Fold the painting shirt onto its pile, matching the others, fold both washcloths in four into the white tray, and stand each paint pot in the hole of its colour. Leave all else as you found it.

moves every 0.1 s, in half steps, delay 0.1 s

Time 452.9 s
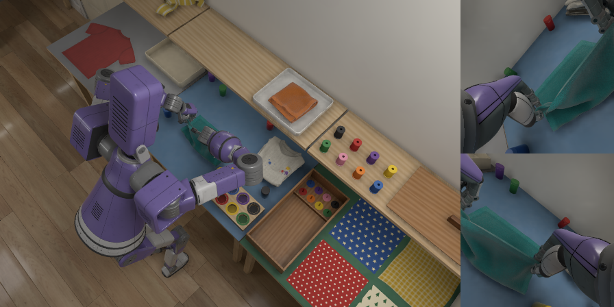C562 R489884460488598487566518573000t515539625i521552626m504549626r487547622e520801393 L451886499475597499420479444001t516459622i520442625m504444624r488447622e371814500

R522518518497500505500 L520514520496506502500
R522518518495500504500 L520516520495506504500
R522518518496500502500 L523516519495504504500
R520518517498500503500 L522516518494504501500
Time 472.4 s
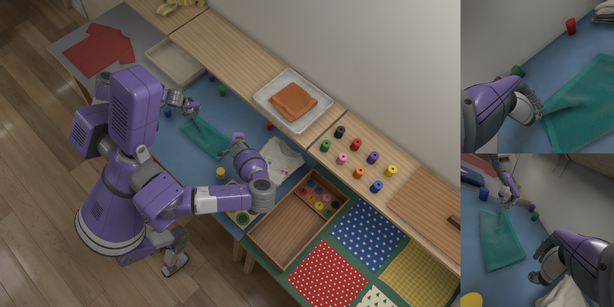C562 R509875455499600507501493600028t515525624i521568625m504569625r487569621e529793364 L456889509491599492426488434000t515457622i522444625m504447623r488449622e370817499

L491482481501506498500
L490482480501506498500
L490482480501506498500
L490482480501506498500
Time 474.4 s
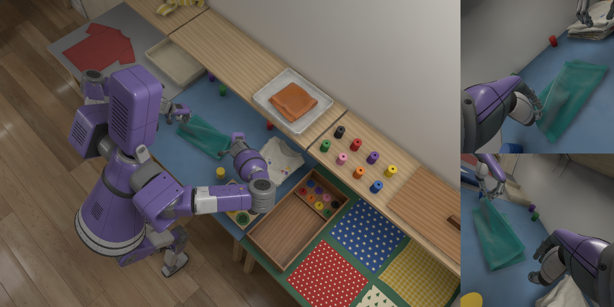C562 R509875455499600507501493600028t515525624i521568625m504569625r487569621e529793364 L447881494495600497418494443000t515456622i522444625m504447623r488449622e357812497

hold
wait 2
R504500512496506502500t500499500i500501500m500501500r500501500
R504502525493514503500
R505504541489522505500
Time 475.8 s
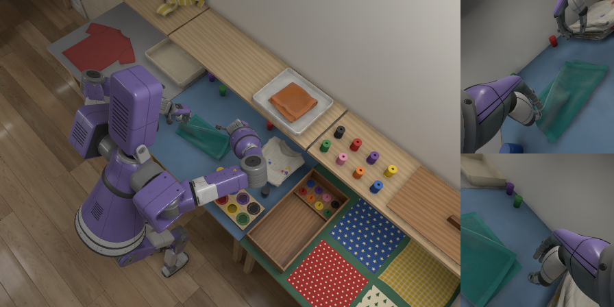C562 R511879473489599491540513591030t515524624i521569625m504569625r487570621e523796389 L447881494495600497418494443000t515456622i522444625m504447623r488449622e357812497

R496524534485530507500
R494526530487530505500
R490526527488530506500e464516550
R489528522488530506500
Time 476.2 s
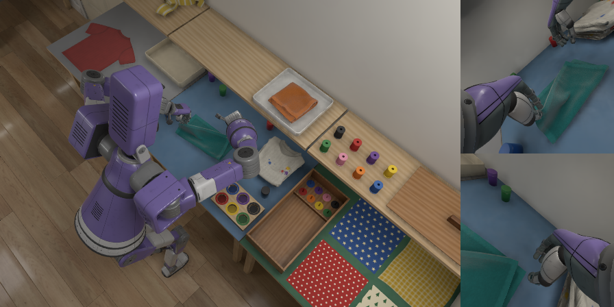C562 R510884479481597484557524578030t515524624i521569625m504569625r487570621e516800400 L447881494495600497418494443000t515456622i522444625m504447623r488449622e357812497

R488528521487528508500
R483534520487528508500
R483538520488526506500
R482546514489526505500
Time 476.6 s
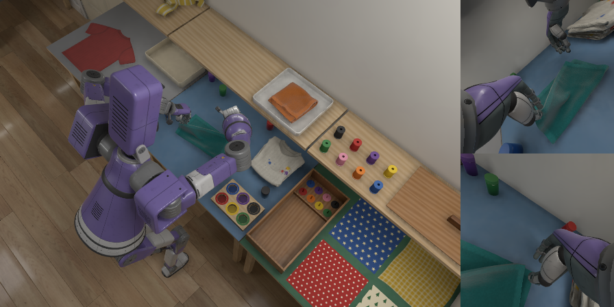C562 R507890484472594480570534563030t515524624i521569625m504569625r487570621e509805409 L447881494495600497418494443000t515456622i522444625m504447623r488449622e357812497

R486546510490522503500
R489540502493514503500
R492528497
R495516497
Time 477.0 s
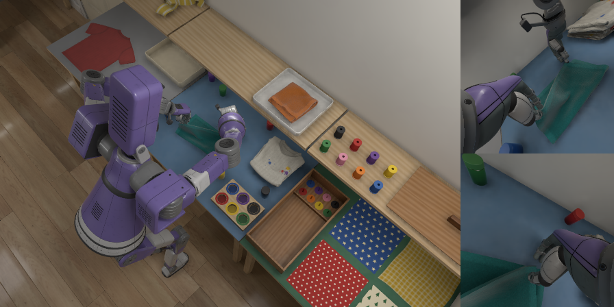C562 R503899486465591479577541549030t515524624i521569625m504569625r487570621e500812415 L447881494495600497418494443000t515456622i522444625m504447623r488449622e357812497

R497506498
hold
hold
hold
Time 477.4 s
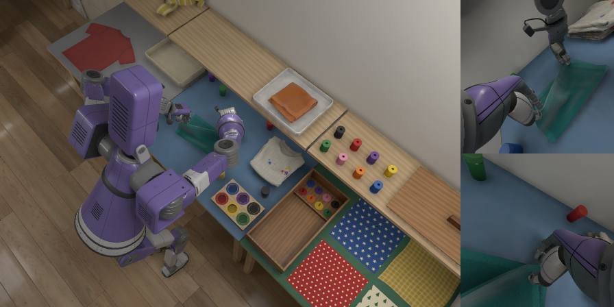C562 R503901485465591479577541549030t515524624i521569625m504569625r487570621e499814415 L447881494495600497418494443000t515456622i522444625m504447623r488449622e357812497

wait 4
R497500498t500502500i500498500m500498500r500498500
R493502495t500504500i500499500m500499500r500495500
R490502493t501509498i500496499m500498499
R489502495t500504500i500496500m500496500
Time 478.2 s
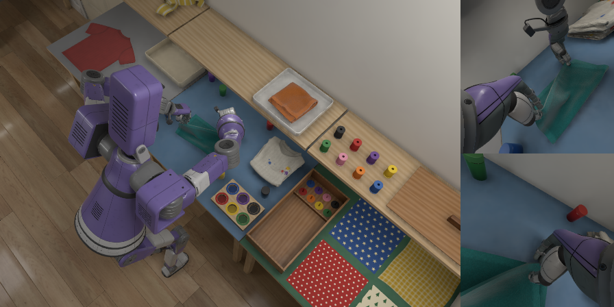C562 R502901484465591479577541549026t515527624i521568625m504568625r487567621e500813414 L447881494495600497418494443000t515456622i522444625m504447623r488449622e357812497

R492502494t500504500m500495500r500497500
R492504494i500497501r500495500
R492502494t500503500i500496500m500495500
R491500496t500503500i500495500m500495500r500495500
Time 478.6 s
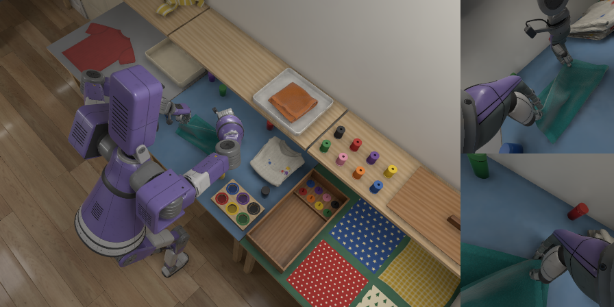C562 R500901483466591479577541549017t515532624i521564626m504563625r487562621e501813414 L447881494495600497418494443000t515456622i522444625m504447623r488449622e357812497

R493500495t500504500i500494500m500495500r500495500
R495502497i500495500m500495500r500495500
R495502497t500504500i500495500m500495500r500495500
Rt500504500i500494500m500495500r500495500
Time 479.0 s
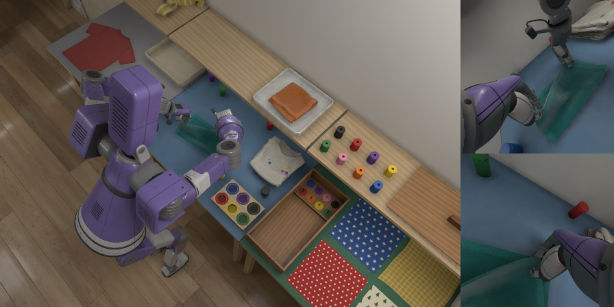C562 R499901482465591479577541549007t516536624i521557625m504557625r487556622e501813413 L447881494495600497418494443000t515456622i522444625m504447623r488449622e357812497

Rt499504500i500495500m500495500r500495500
R500500500t499504500i500494500m500495500r500495500
Rt500505500i500493499m500495500r500495500
Rt500507499i500493498m500494499
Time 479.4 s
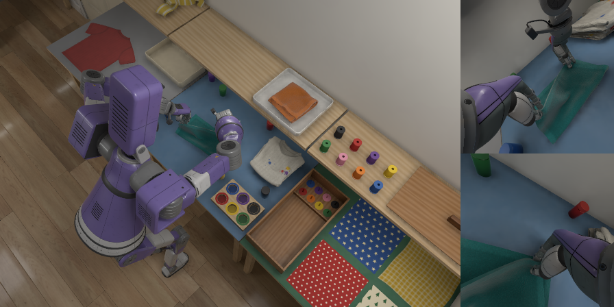C562 R498901482465591479577541549001t515537625i521553626m504552626r487550622e502813413 L447881494495600497418494443000t515456622i522444625m504447623r488449622e357812497

Rt500507499i500496499m500498499
Rt501512496i499493498m500496498
Rt502519494i498490496m501495497
Rt502522492i498487495m501493497
hold
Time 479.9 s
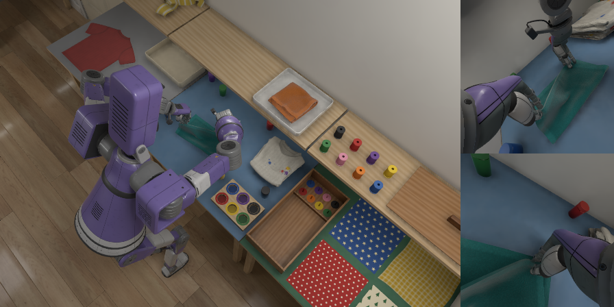C562 R498901482465591479577541549000t515538626i521552626m504551626r487547622e502813413 L447881494495600497418494443000t515456622i522444625m504447623r488449622e357812497

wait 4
R498494499501500498500e504488501
R496488495502498497500e511480498 L499498502
R496480492502496497500 L497496500
R495478489503496495500 L497494500500498500500
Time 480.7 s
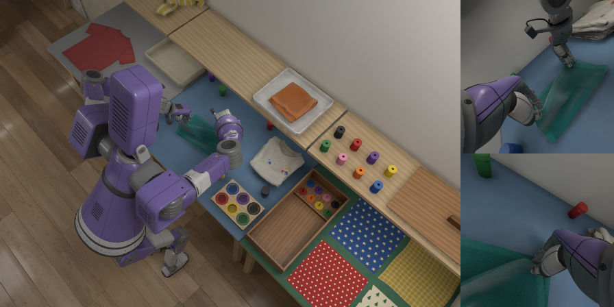C562 R498900482467592479578539549000t515537626i521551626m504551626r487547622e503811413 L447881494495600497418494443000t515456622i522444625m504447623r488449622e357812497

R494474488503496495500 L497494500
R491474489503496495500 L497494500500498500500
R492476487503496495500 L497496500500498500500
R490478486503496495500 L497496500
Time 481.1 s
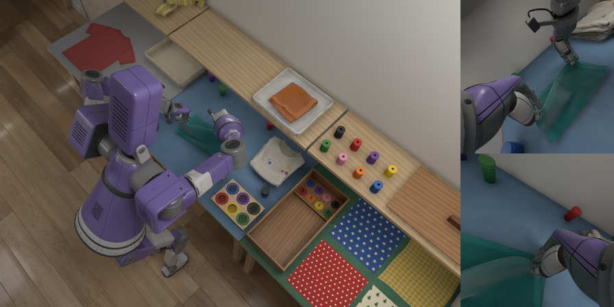C562 R497895480470594481577535553000t515537626i521551626m504551626r487547622e507806410 L446879494495600497418494442000t515456622i522444625m504447623r488449622e356811497

R492478484503496495500 L497496500500498500500
R492478484503494495500 L496496499500496500500
R493480483503494495500 L496496499
R493478483503494495500 L496496499500496500500
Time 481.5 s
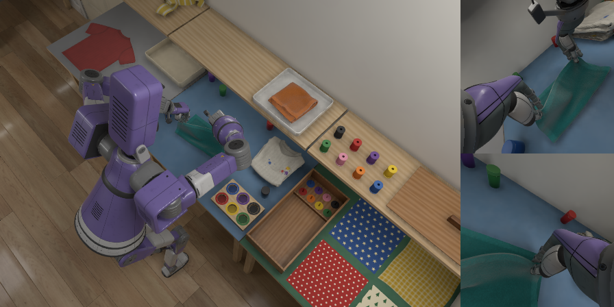C562 R495891477475595482577531556000t515538626i521551626m504551626r487547622e510802408 L445879494495600497420495441000t515456622i522444625m504447623r488449622e356811497

R491478481503496495500e516490482 L496496499
R491478481503496495500e517496480 L496496499500498500500
R491480481503496495500 L495496497500498500500
R492480480503494495500 L495496497500496500500
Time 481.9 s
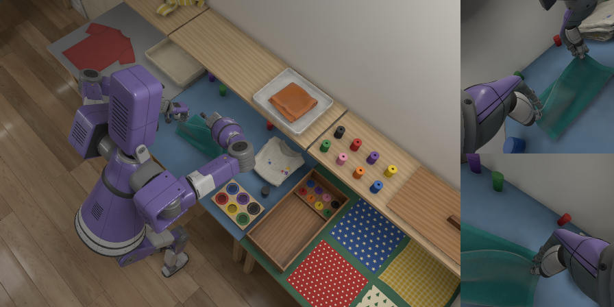C562 R494887473479596484576526559000t515538626i521551626m504551626r487547622e513799404 L444878494495600497421495439000t515456622i522444625m504447623r488449622e355810497

R492480480503494495500 L494496498500496500500
R492484477503494495500 L493498500500496500500
R491484479503496495500 L494496498500496500500
R490488476503496495500 L494498498
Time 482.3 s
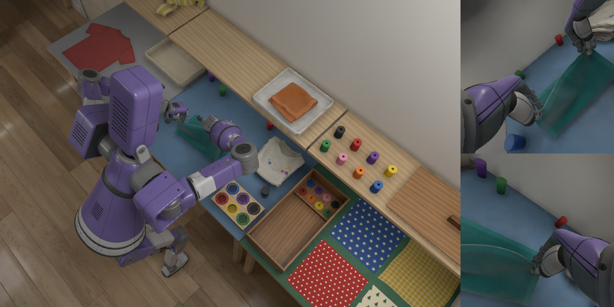C562 R492883469483598486574522563000t515538626i521551626m504551626r487547622e516797401 L443877494496600497422495437000t515456622i522444625m504447623r488449622e354810497

R489490477503494495500 L495498497500496500500
R489492477503494495500 L494500498
R489494477505494496500 L494500498500496500500
R487496476505494496500 L492500497500496500500
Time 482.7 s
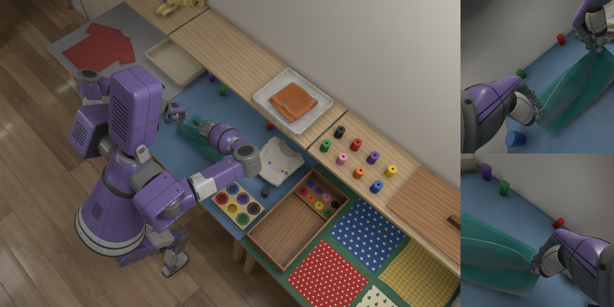C562 R490880464487599489573517566000t515538626i521551626m504551627r487547622e518795398 L442877493496600497424495435000t515456622i522444625m504447623r488449622e353810496

R487496476503494495500e507490490 L493500495500496500500
R487496476503494495500 L493500495500496500500
R486496475503494495500 L492500497
R484498474504494498500 L492500497500496500500
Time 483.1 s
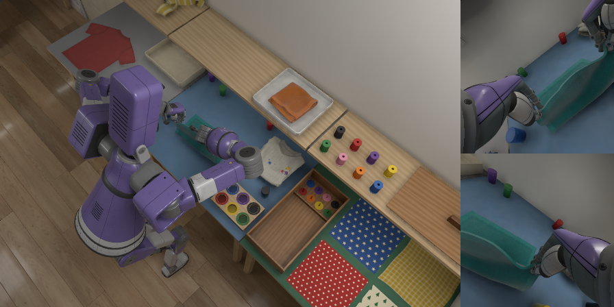C562 R488879460491599491570513570000t515538626i521551626m504551627r487547622e519794396 L441877492496600497426495433000t514456622i522444625m504447623r488449622e352810496

R484500474504494498500 L492500497500496500500
R486500475503496495500 L492500494500496500500
R488500479503496495500 L493500495500496500500
R490500483502496497500 L495500497
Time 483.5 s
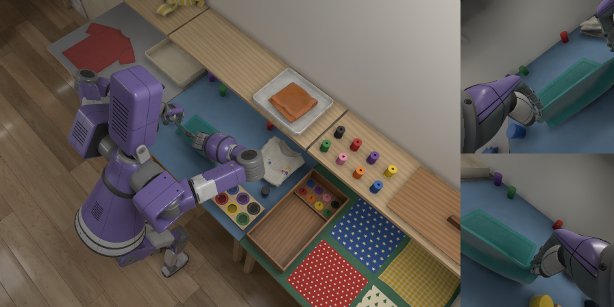C562 R485879455494600494568509573000t515538626i521551626m504551627r487547622e521795393 L439877492496600497428495431000t514456622i522444625m504447623r488449622e351810496

hold
hold
hold
hold
hold
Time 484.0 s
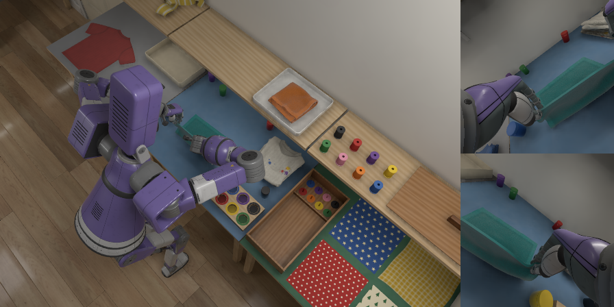C562 R483879453495600495567507574000t515538626i521551626m504551627r487547622e521795392 L438877491496600497428495430000t514456622i522444625m504447623r488449622e351810495

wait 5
R504502505499500502500 L504500505499498502500e507494505
R507504510498500503500 L509502511498498503500
R514506515495500504500 L513506519497498505500
R516510519494500505500e498492506 L517508522494498505500
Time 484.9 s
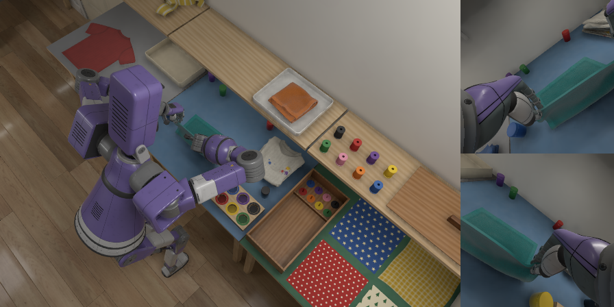C562 R484880454494600494567509574000t515538626i521551626m504551627r487547622e521795393 L440877493495600495429493430000t514456622i522444625m504447623r488449622e353809496

R517510522494500505500 L518508523494496505500
R518510520494500505500 L518508523494496505500
R516510519495500504500 L518510523494498505500
R516510519497500505500 L518510523495498504500
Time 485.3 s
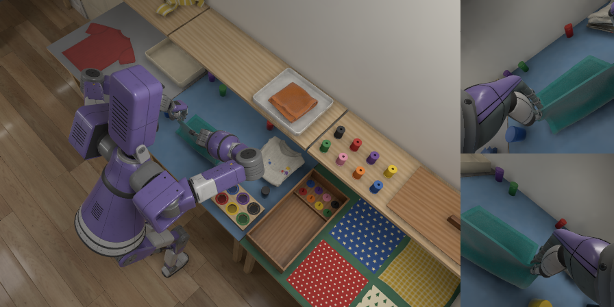C562 R488882458490599489566515573000t515538626i521551626m504551627r487547622e520794394 L443879497491599491431487429000t514456622i522444625m504447623r488449622e357811498

R514512518497500505500 L518512520498498503500
R514512518 L516512519498498503500
R514512518496500502500 L516514519497498505500
R514514518496500502500 L515516520
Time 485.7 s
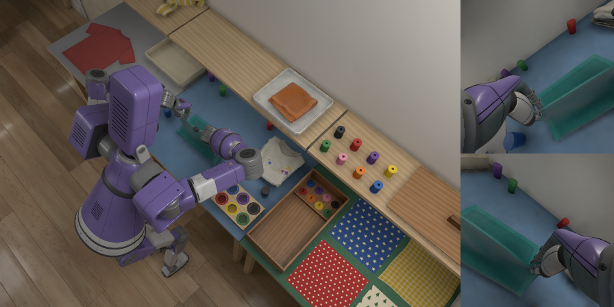C562 R491884461487598487566518573000t515538626i521551626m504551627r487547622e519795395 L447881501488599488433483428000t514456622i522444625m504447623r488449622e361812499

R513514516497500505500 L515518520496498502500
R513516516497500505500e494506508 L515518520496496502500
R514514515e493502510 L516518519495496504500
R514514515496500502500 L516518519
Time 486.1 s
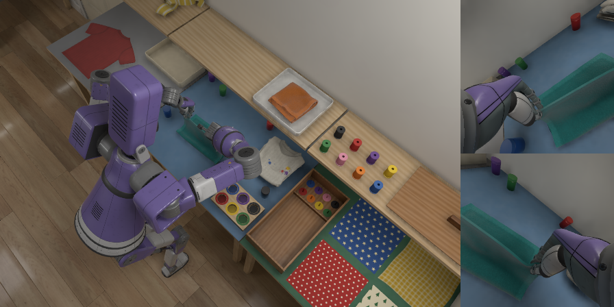C562 R493887465484597484565523572000t515538626i521551626m504551627r487547622e518797397 L450885505486598485434479427000t514456622i522444625m504447623r488449622e366814499

R514516515496500502500 L516518519498500503500
R513516516496500502500 L513518519498500503500
R513514516498500503500 L514518518498500503500
R512514514498500503500 L514518518498500503500
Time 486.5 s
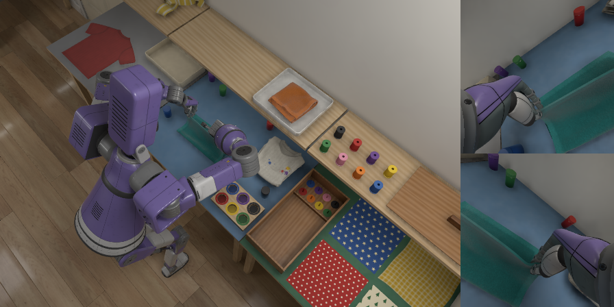C562 R496890468483597481565526572000t515538626i521551626m504550626r487547622e516799399 L453889509484597482435476428000t514456622i522444625m504447623r488449622e371816499

R512516514498500503500 L514520518496500502500
R514516515496500502500 L514520518496500502500
R514516515496500502500 L514520518498500503500
R512516514498500503500 L513520516498500503500
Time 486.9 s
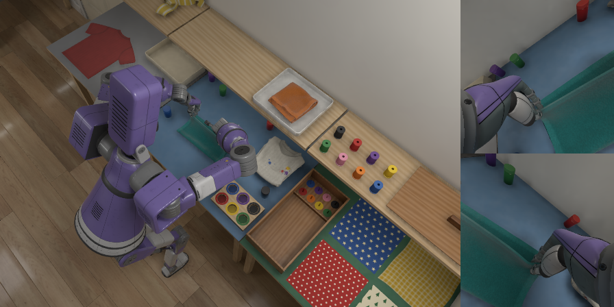C562 R499893471481596479564529571000t515538626i521551626m504550626r487547622e515801401 L456893512482596480436473428000t514457622i522444625m504447623r488449622e375818499

R511516515498500503500 L513520516498500503500
R511516515496500502500 L511522515496500502500
R510518514496498502500e489526509 L513522516496500502500
R511518513498500503500e490528503 L511522515498500503500e526504501
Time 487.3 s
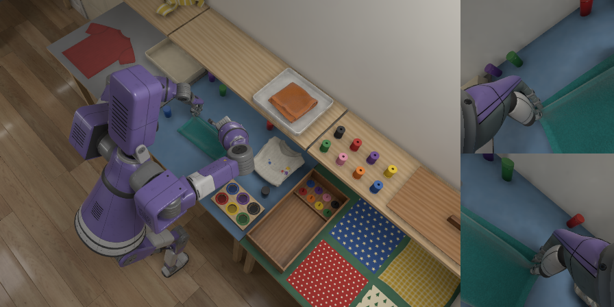C562 R501897474478595476563532570000t515538626i521551626m504550626r487547622e512804404 L458897515480595477436470429000t514457622i522444625m504447623r488449622e380820499

R510516510498500503500 L509518511i499509497
R509512509 L507514507499500502500
L502510504
Lm501501500
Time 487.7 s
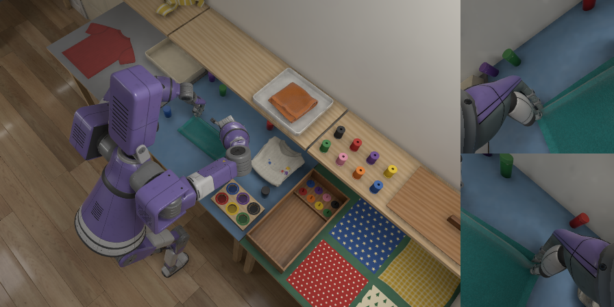C562 R503900475477594475563534570000t515538626i521551626m504550626r487547622e510809405 L460901517478595476437467430000t514457622i522444625m504447623r488449622e385821499

hold
R500500500
Lm500501500
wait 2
Li498509497r500501500
Lt502490497
hold
R503502502 L502502501i499510496
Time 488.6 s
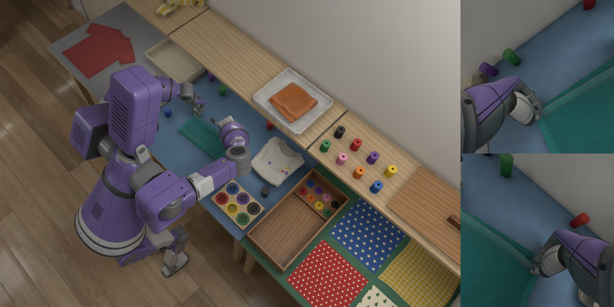C562 R503900476477594475563534570000t515538626i521551626m504550626r487547622e510809405 L460901518478595476437468430000t514457622i521444626m504448624r488449622e385821499

R505504503t502521492 L503504502t503490496
R505504503t501516494i499492497m500497497r500503500 L505504503t502494498i500507497m500499500r500498500
R505502503t501510497i500496498m500499498 L504502505t502501500i500503499m500497501r500495500
R505500506t500500499i500508501m500507499r500507500 L504498505t501512502i500495500m500491502r500486501
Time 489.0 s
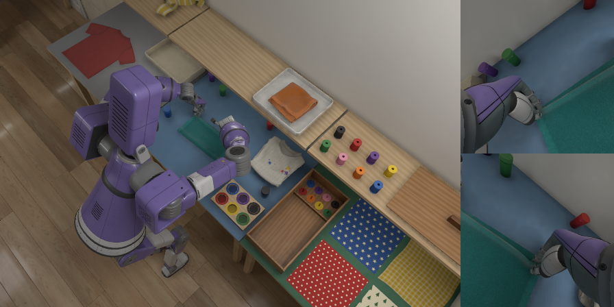C562 R503900476477594475563534570000t515537626i521551626m504551626r487549622e510810405 L461901518478595476437467430000t514456623i521443626m504447624r488449622e386822498

R505498506t500504499i500505501m500502500r500504500 L505498506t501508502i500499500m500496501r500494500
R507494507t500500498i500509499m500508500r500508500 L507494507t501514502i500493500m500492501r500492500
R509490509t501493498i500515498m500510500r501508500 L507490507t500512501i500491500m500490500r500492499
R507482507t501486498i500522497m500512500r501511500 L505482506t500509500
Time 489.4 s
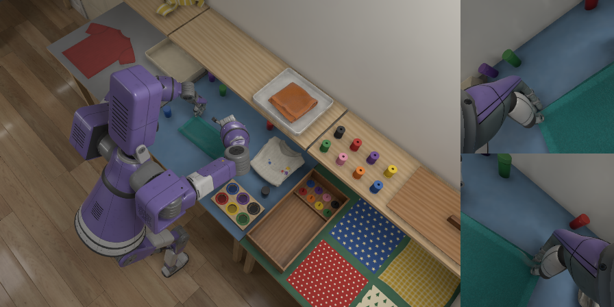C562 R504900477477594475563534570002t514538625i521554627m504555625r487554621e509810406 L462901519478595476437467430010t515466624i521440626m504441625r488440622e387822498

R504478505t500488500i500513499m500510500r500509500 L503480502r500494500
R502482501t500493501i500504501r500508500 L502484501
Ri500497501
Ri500497501r500503500
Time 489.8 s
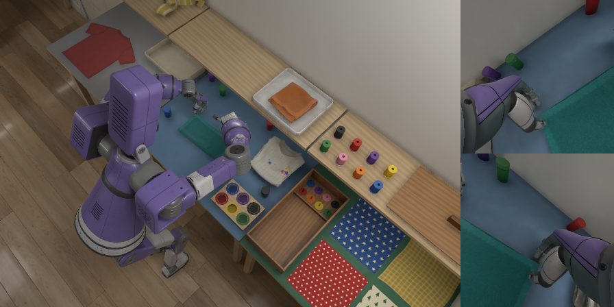C562 R505896478477594475563534570029t515525624i521571625m504568625r488566621e510808406 L462897520478595476437468430028t515474624i521432626m504431625r487432622e387820499

Rt500501500 L500500500
L500498500
R502488497502496497500 L497490498501502498500
R503474492506492495500 L496478495505506496500
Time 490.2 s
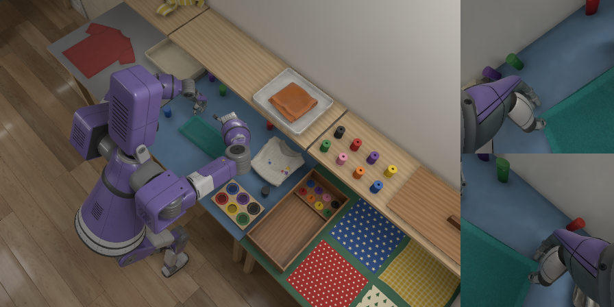C562 R506896478478594475562533571028t515525624i521568626m504568625r488569621e510808405 L462897520478595476436468430028t515474624i521432626m504431625r487431622e386820499

R505460486510486493500 L491470489509510491500
R506456482514480490500 L487466484510512490500
R506456475515476489500e537460455 L480470480510510490500
R503462468516472492500e536462450 L477476477510508490500
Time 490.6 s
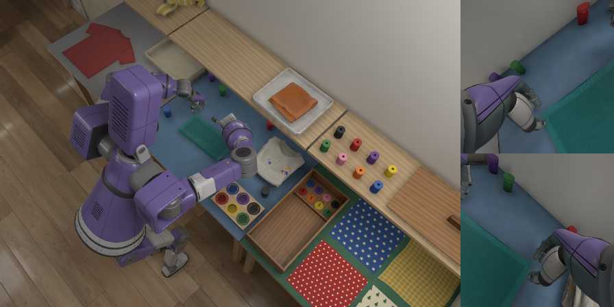C562 R507888476486597481556524579028t515525624i521568626m504568625r488569621e515803400 L460891518482597483430476432028t515474624i521432626m504431625r487431622e381818500

R504466463515470493500 L471484472510506490500
R503472461513470495500 L470488469507506490500
R503474461513472495500 L469492468507506490500
R502476462515470493500 L469494471509506491500
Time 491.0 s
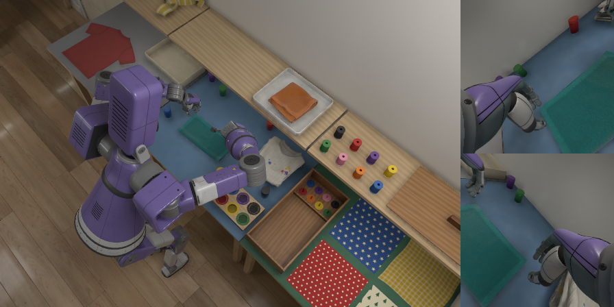C562 R508881467495599491537511592028t515525624i521568626m504568625r488569621e524796386 L454887512490599491425487435028t515474624i521432626m504431625r487431622e368816499

R503478465513470495500 L471498472509504491500
R503480465514470498500 L473500473506502492500
R503482468514470498500 L473504473506500492500
R502484470514470498500 L474506474506500492500
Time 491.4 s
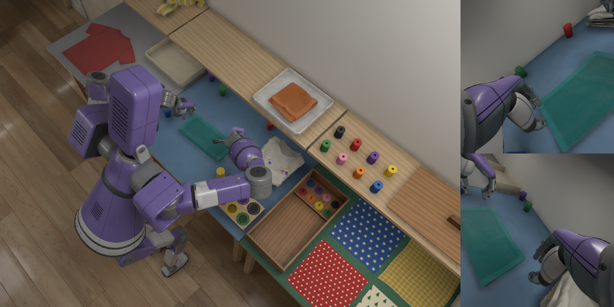C562 R509877461499600500516500599028t515525624i521568626m504568625r488569621e527794373 L448887506496600497424495435028t515474624i521432626m504431625r487431622e359815497

R503486475511474498500 L479506478505500493500e477494494
R503490482510480500500 L484506484503500495500
R501494491 L489504492
hold
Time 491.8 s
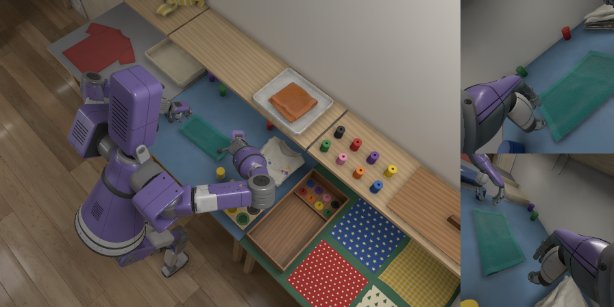C562 R509874457500600507502493600028t515525624i521568626m504568625r488569621e528792367 L445888503499600500424499435028t515474624i521432626m504431625r487431622e356814496

L500500500
R500502500
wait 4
R500500500500498500500
Rt500498500i500502500m500502500r500502500
